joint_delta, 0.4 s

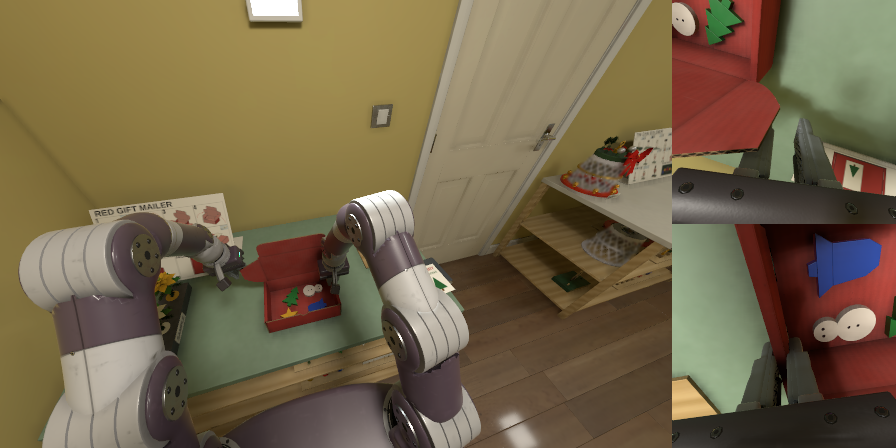R joints -11 29 15 105 -5 20 15, 477 -115 55, 19 0 -98, -2 100 0, 13. L joints 4 26 6 104 23 31 -20, 515 171 140, 27 -19 -94, -1 98 -20, 24. Torso joints 577. Base. Camera 23 -19 721, 73 -18 -66, -24 -97 0

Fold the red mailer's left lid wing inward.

R500506504499500489503494 L434424521599472433575501 T499 B500500500
